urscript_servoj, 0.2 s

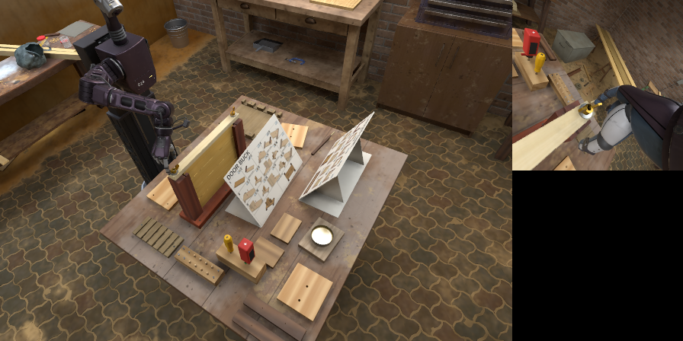R joints 121 36 -135 76 84 -80 102, 594 -328 348, -1 0 -100, 37 -93 -1, 41, tips 13 3 104, 22 78 105, 4 34 54, -8 34 56, -18 32 50. Torso joints 742. Base. Camera 1356 -767 1232, -41 50 -77, 83 55 -8
servoj([2.1112, 0.6306, -2.3485, 1.3182, 1.4629, -1.3970, 1.7845])
rq_move(126)
set_thumb([0.013, 0.003, 0.104])
set_index([0.022, 0.078, 0.105])
set_middle([0.004, 0.034, 0.054])
set_ring([-0.008, 0.034, 0.056])
set_little([-0.018, 0.032, 0.050])
set_torso([0.742])
set_base([0.000, 0.000, 0.0000])

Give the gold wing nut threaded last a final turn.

servoj([2.1873, 0.5821, -2.3858, 1.2402, 1.5476, -1.4241, 1.6996])
rq_move(130)
set_index([0.020, 0.076, 0.105])
set_middle([0.005, 0.034, 0.054])
set_little([-0.018, 0.033, 0.050])
set_torso([0.743])
